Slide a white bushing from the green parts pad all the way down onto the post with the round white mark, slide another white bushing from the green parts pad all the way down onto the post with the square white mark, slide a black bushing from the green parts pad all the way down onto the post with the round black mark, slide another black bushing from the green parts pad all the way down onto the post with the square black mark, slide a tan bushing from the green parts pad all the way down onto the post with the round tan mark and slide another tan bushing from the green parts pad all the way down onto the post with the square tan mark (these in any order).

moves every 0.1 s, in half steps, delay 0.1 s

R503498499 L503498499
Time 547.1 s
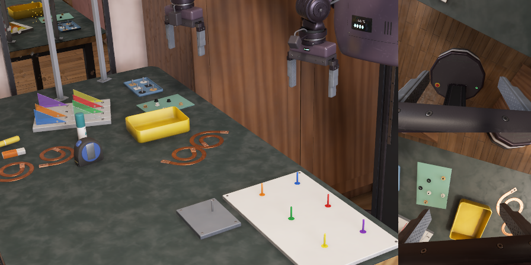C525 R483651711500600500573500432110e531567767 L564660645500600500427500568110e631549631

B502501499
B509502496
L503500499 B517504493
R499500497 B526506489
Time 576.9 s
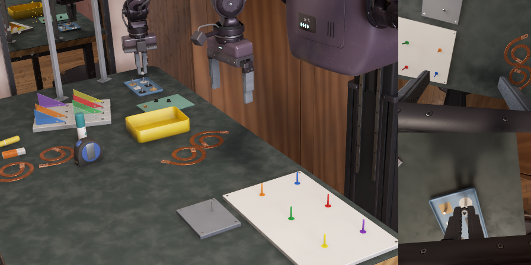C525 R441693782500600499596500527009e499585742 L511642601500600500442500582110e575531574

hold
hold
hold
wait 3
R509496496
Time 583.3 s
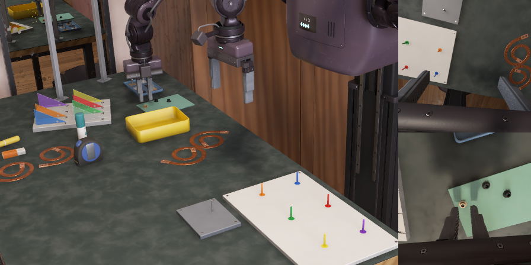C525 R448694726500600500595500530018e503574742 L512642601500600500442500582110e575531574

hold
R499500502
R499502502
R500500500
hold
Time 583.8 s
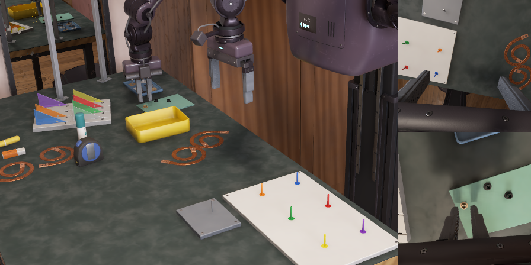C525 R447695727500600500595500530018e502575742 L511642601500600500442500582110e575531574

hold
hold
R502508501
R502518501
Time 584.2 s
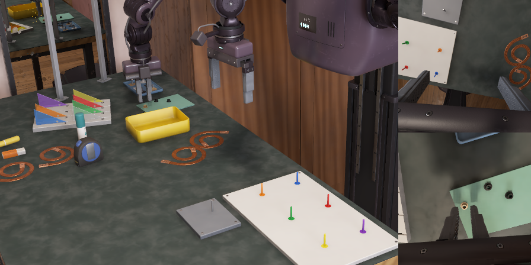C525 R447695727500600500595500530018e502575742 L511642601500600500442500582110e575531574

R502522501
R503518499
R504508500
hold
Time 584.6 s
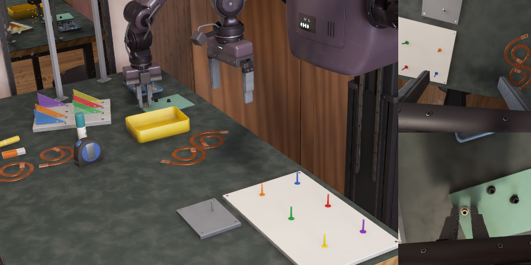C525 R447700727500600500595500530018e501579743 L511642601500600500442500582110e575531574

hold
R503498499
R503498499500500500482
hold
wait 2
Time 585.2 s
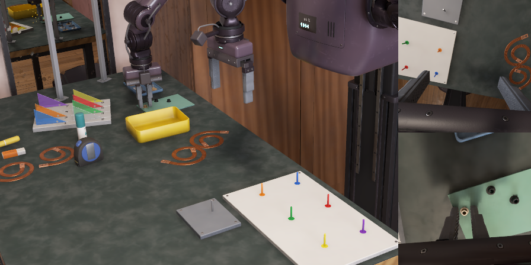C525 R447700727500600500595500530018e501579743 L511642601500600500442500582110e575531574

hold
hold
R503496499
R503490499
R503482499
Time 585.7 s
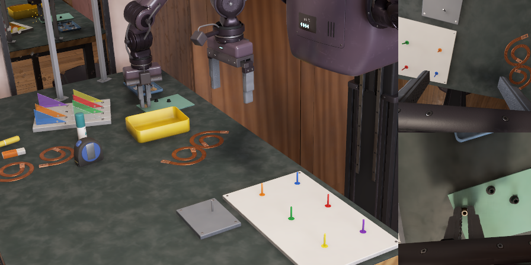C525 R447700727500600500595500530009e501579743 L511642601500600500442500582110e575531574

R503470499
R503464499
R504476502
hold
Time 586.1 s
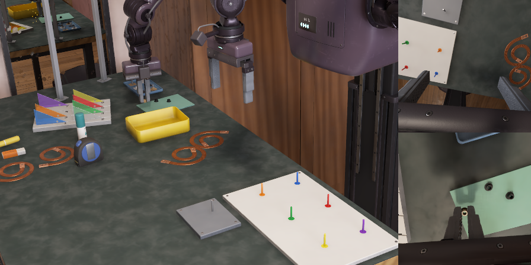C525 R447694727500600500595500530009e502575742 L511642601500600500442500582110e575531574

R503498499
hold
hold
hold
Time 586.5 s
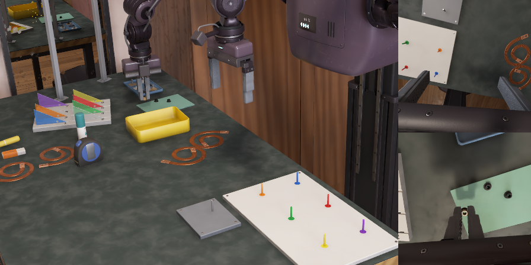C525 R447693727500600500595500530009e503574742 L511642601500600500442500582110e575531574

hold
R505496498
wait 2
R502498501
hold
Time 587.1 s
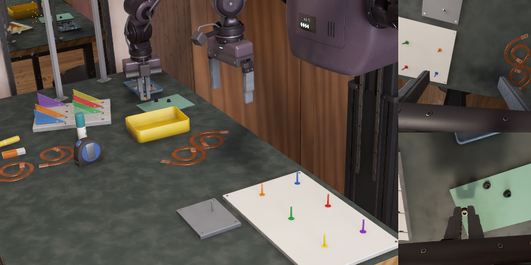C525 R447693726500600500595500530009e503574742 L511642601500600500442500582110e575531574

R502488505
R498474517
R492466538500502500500
R484470566
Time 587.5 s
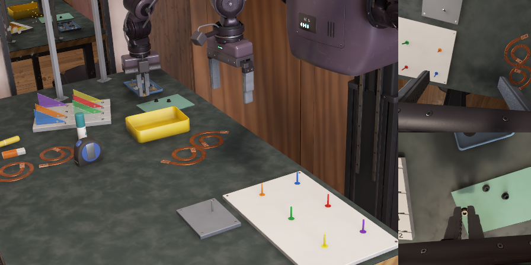C525 R446690729500600500595500530009e503572742 L511642601500600500442500582110e575531574

R479476586
R477486594500502500500
R476494595
R476498595502502501500
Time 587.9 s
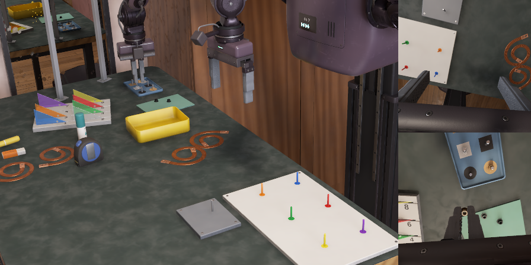C525 R441686748500600499596500529009e504570742 L511642602500600500442500582110e575531574

R477498594502502501500
R477502589
R481506576
R489508557502502501500
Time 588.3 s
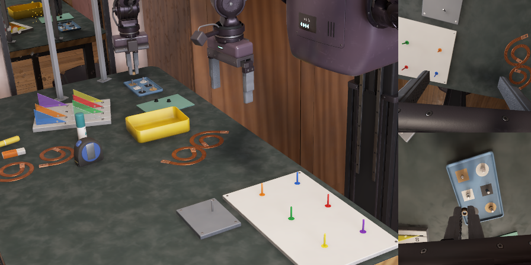C525 R435687768500600500596500528009e499579741 L511642601500600500442500582110e575531574

R493508544
R497512532e475518478
R499520520499502502500e480514483
R501522507e486514488
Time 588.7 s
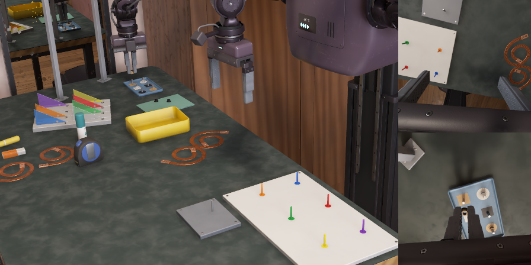C525 R433690777501600500596500527009e494586738 L511642601500600500442500582110e575531574

R505516503e494514495
R506508496
hold
hold
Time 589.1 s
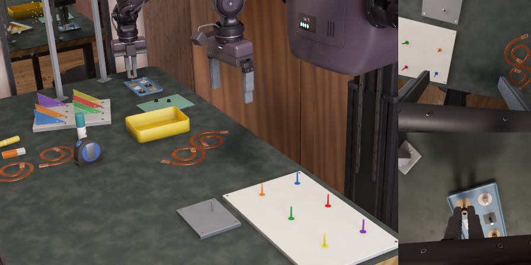C525 R432694778500600499596500526009e493588737 L511642601500600500442500582110e575531574

hold
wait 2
R506494496
hold
hold
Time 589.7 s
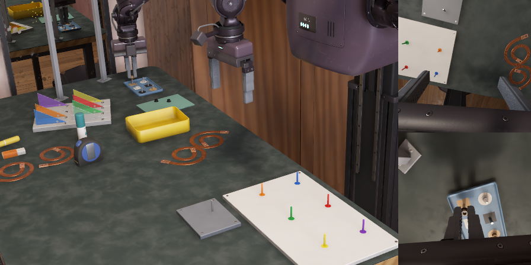C525 R432694778500600500596500526009e493588737 L511642601500600500442500582110e575531574

R507494499
R504496500
R504498502
hold
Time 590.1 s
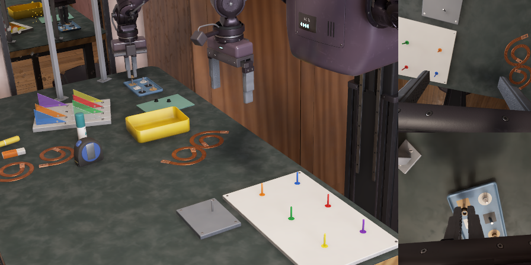C525 R432694778500600500597500526009e493588737 L511642601500600500442500582110e575531574

R504498500
R505502498
R506504496
R505504496
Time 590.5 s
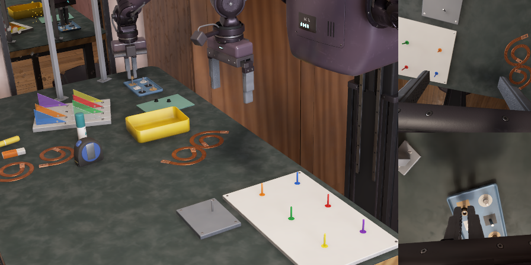C525 R432695778500600500596500526009e492589737 L511642601500600500442500582110e575531574

R506506496
R505506498
R505508498
R505506498
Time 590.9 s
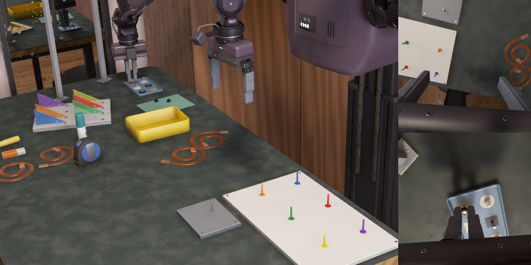C525 R432697778500600500597500526009e492590736 L511642601500600500442500582110e575531574

R505506498
R505506498
R505506498
hold
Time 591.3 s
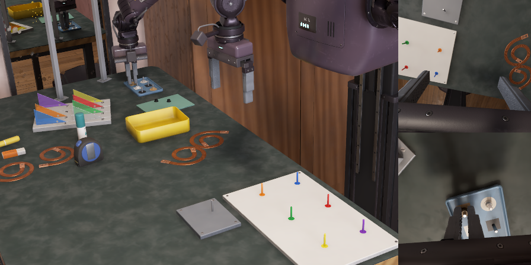C525 R432699778500600500596500526009e491591736 L511642601500600500442500582110e575531574

hold
R505496498500500500510
R505496498500500500509
hold
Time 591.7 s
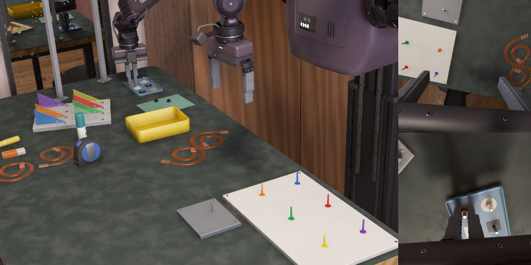C525 R432700778500600500596500526009e491592735 L511642601500600500442500582110e575531574

hold
hold
hold
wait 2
R505472496
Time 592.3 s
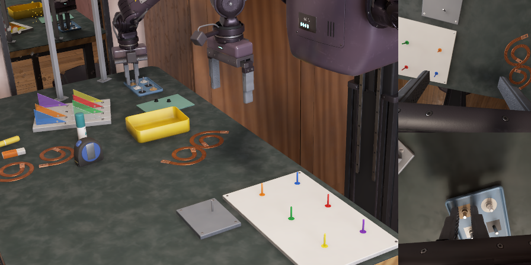C525 R432700778500600500596500526018e491592735 L511642601500600500442500582110e575531574

R506450496
R510454489
R519470485
R522478480
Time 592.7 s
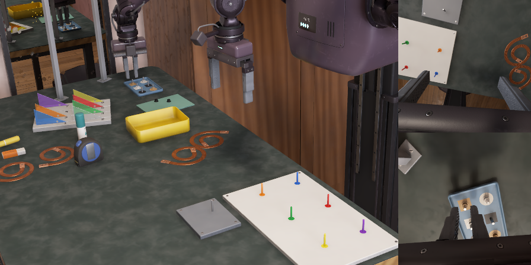C525 R432693777500600500596500526018e493588737 L511642601500600500442500582110e575531574

R521478477500498500500
R520478479
R520476479
R532478465500498500500e521450504
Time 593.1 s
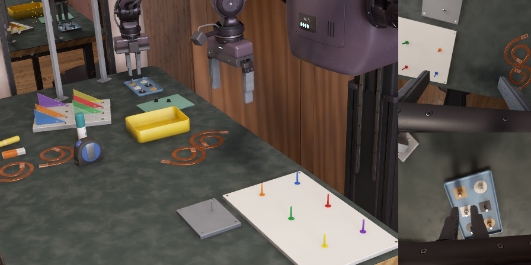C525 R436689773500600500596500527018e498583741 L511642601500600500442500582110e575531574

R552480439
R567484422
R570490417500498500500
R570498417
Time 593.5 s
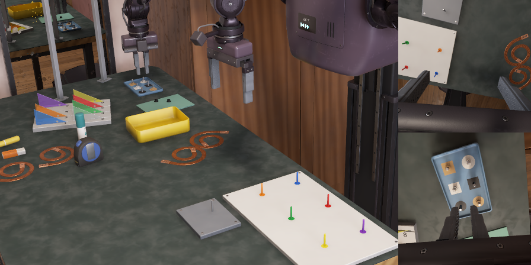C525 R445686762499600500596501528018e505569742 L511642601500600500442500582110e575531574

R568504416
R564512418498498499500
R560520423
R547528443500498500500
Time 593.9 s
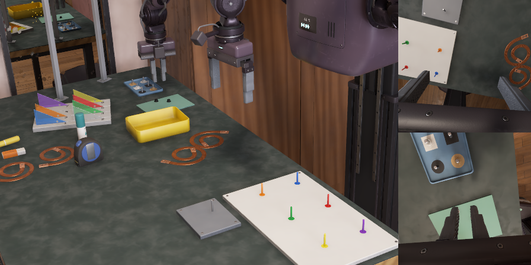C525 R459687744499600500596500529018e513561743 L511642601500600500442500582110e575531574

R526536471
R510532489
hold
hold
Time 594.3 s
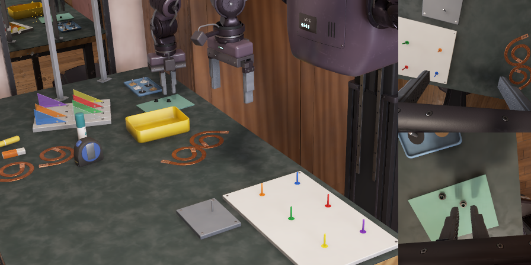C525 R466694736499600500595500530018e512563744 L511642601500600500442500582110e575531574

hold
R503498499
R501506498
R500516500
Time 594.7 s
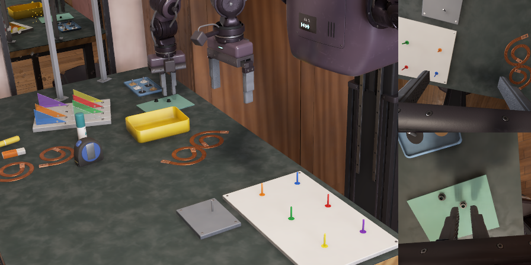C525 R466694736500600500595500530018e511564744 L512642601500600500442500582110e575531574

R500522500
R502522501
R502514501
R503504499
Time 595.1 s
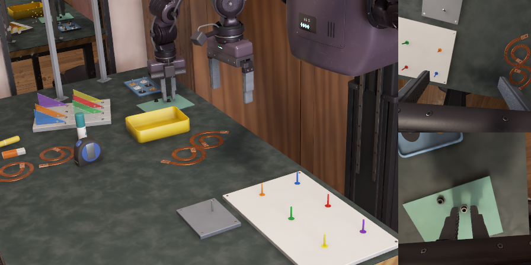C525 R465699736500600500595500530018e509567744 L511642601500600500442500582110e575531574

hold
hold
hold
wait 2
R499500502
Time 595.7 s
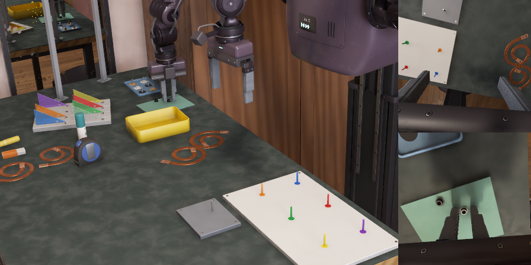C525 R465699736500600500595500530018e509568744 L511642601500600500442500582110e575531574

hold
hold
R503498499500500500482
hold
hold
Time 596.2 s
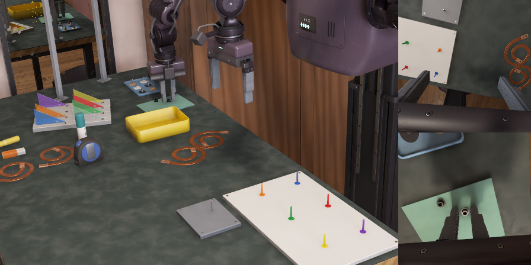C525 R465700736500600500595500530018e509568744 L511642601500600500442500582110e575531574

hold
hold
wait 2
R503492499
R503484499
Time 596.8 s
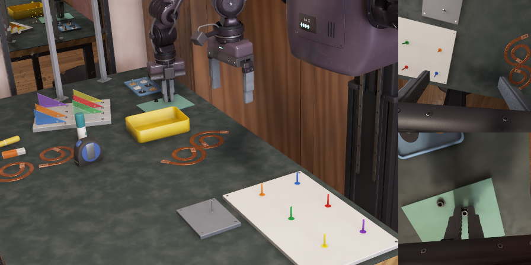C525 R465700736500600500595500530009e509568744 L511642601500600500442500582110e575531574

R502474501
R502466501
R503472499
hold
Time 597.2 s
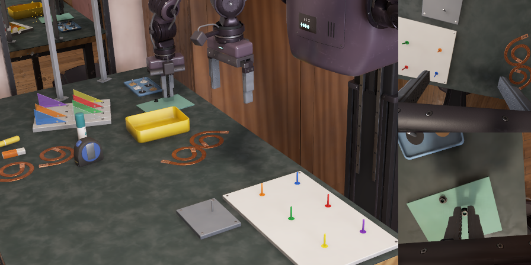C525 R465695736500600500595500530009e511564744 L511642601500600500442500582110e575531574

hold
R500498500
hold
R497484505
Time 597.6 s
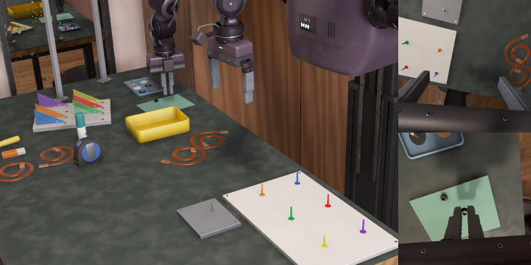C525 R465694736500600500595500530009e511564743 L511642601500600500442500582110e575531574

R490466515
R471462535500502500500
R449468555
R437482566500502500500
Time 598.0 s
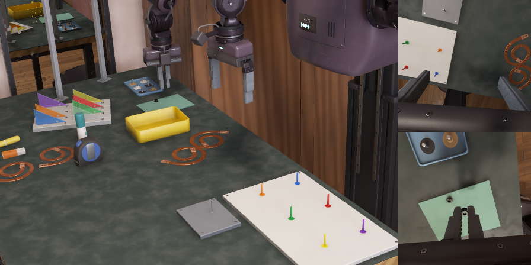C525 R461688740500600500596500529009e512561743 L512642601500600500442500582110e575531574

R435496570500502500500
R441506562500502500500
R451510551
R468518535502502501500
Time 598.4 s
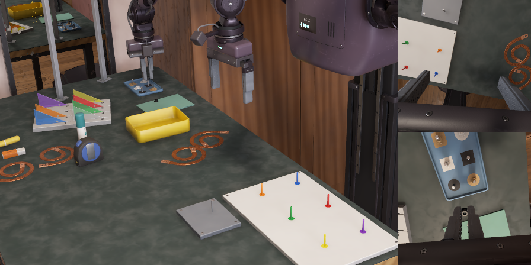C525 R447687754500600499596500528009e506569743 L511642602500600500442500582110e575531574

R486526520
R496526507501502503500
R502518501
R503506499
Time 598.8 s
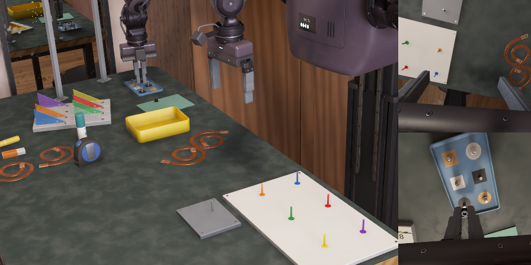C525 R442692760500600500596500527009e502577743 L511642601500600500442500582110e575531574

hold
R504498500
hold
hold
hold
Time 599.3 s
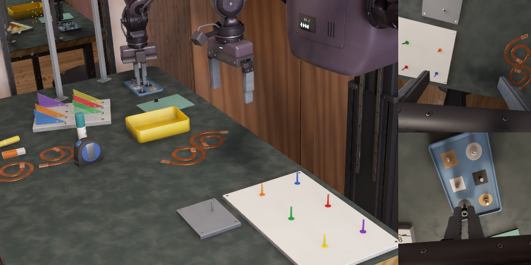C525 R442694760500600500596500527009e502577743 L511642601500600500442500582110e575531574

hold
R505498498
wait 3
R503498499
R502502501
R502506501
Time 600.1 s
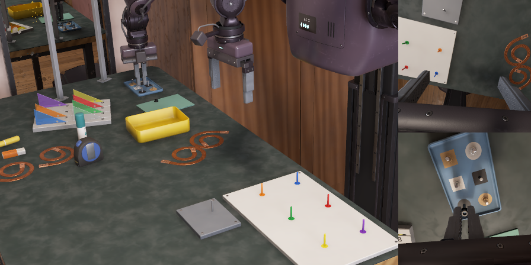C525 R442694760500600500596500527009e502577743 L511642601500600500442500582110e575531574

R503506499
R504506497
R504508497
R503508499
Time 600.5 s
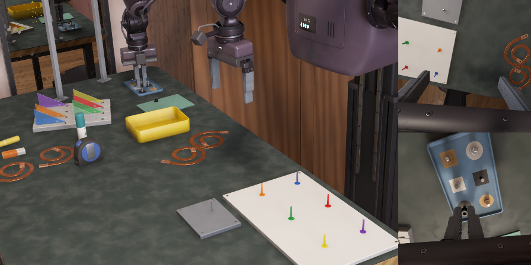C525 R442696759500600500596500527009e502579743 L511642601500600500442500582110e575531574

R503508499
R503510499
R504510500
R504508500
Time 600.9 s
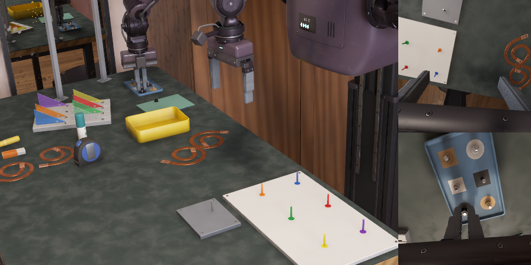C525 R442698759500600500596500527009e501581743 L511642601500600500442500582110e575531574

R503506499
R503502499
hold
hold
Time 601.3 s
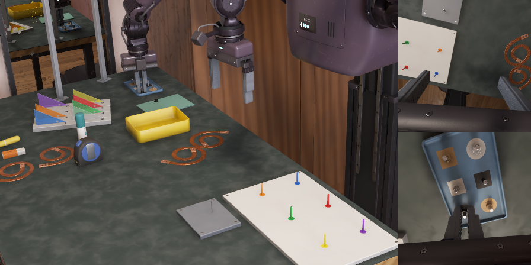C525 R442700760500600500596500527009e501583743 L511642601500600500442500582110e575531574

hold
R504498500500500500510
R503498499500500500509
hold
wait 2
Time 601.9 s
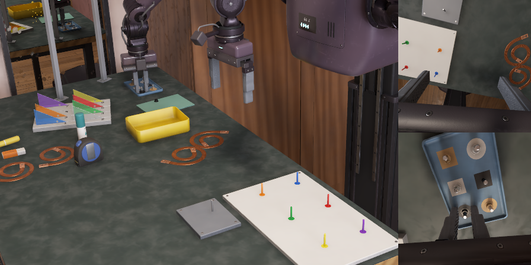C525 R442700759500600500596500527019e501583743 L511642601500600500442500582110e575531574

hold
hold
R504496500
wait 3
R504480497
